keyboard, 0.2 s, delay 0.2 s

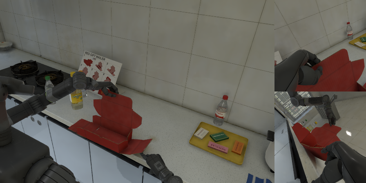R 79 876 761, -31 67 67, -46 -73 51, 66, tips 15 -9 124, 15 100 126, 6 43 74, -9 40 66, -21 39 59. L -112 649 1022, 45 89 -1, -62 31 -72, 0, tips 18 -60 115, 21 -71 125, 4 -66 124, -13 -65 121, -27 -83 110. Base. Camera 1702, 2 51 86, 100 -4 0

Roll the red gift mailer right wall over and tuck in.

R> a10 r24 w18 k6 q3 l2 z2 index 0 1 0 L> ring 0 -1 0
